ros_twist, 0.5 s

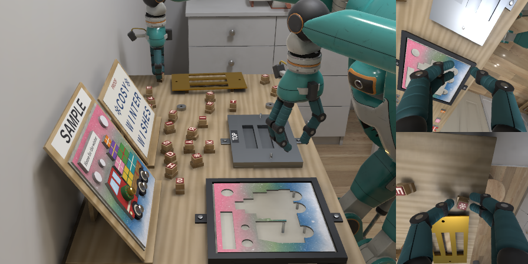R 622 -355 879, 0 -1 -100, -9 -100 1, 28, tips 0 -23 145, 12 22 147, -12 22 147. L 424 236 954, 1 0 -100, -98 -19 0, 29, tips 0 23 146, 12 -22 146, -12 -22 146. Base. Camera 759 965 1408, -17 -86 -49, -98 20 -1

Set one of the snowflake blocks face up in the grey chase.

right_twist: {linear: {x: 0.000, y: 0.000, z: 0.000}, angular: {x: 0.00, y: 0.00, z: 0.00}}
right_gripper: {position: 0.017}
right_thumb: {thumb_x: 0.000, thumb_y: 0.012, thumb_z: -0.001}
right_index: {index_x: 0.000, index_y: -0.011, index_z: 0.001}
right_middle: {middle_x: 0.000, middle_y: -0.011, middle_z: 0.001}
left_twist: {linear: {x: 0.000, y: 0.000, z: 0.000}, angular: {x: 0.00, y: 0.00, z: 0.00}}
left_gripper: {position: 0.029}
left_thumb: {thumb_x: 0.000, thumb_y: 0.000, thumb_z: 0.000}
left_index: {index_x: 0.000, index_y: 0.000, index_z: 0.000}
left_middle: {middle_x: 0.000, middle_y: 0.000, middle_z: 0.000}
cmd_vel: {linear: {x: 0.000, y: 0.000}, angular: {z: 0.000}}
